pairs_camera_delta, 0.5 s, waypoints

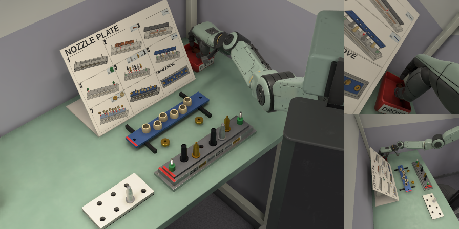R 86 -240 1930, -21 35 91, -45 -86 23, 17, tips 20 31 149, 20 81 150, 8 52 89, -13 48 80. Base. Camera 1235, -2 -71 -70

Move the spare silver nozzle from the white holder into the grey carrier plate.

position x=+20 y=-9 z=-58 grip=+1 thumb thumb_x=+0 thumb_y=+0 thumb_z=+0 index index_x=+0 index_y=+0 index_z=+0 middle middle_x=+0 middle_y=+0 middle_z=+0 ring ring_x=+0 ring_y=+0 ring_z=+0 | base forward=+0 left=+0 turn_left=+0.0
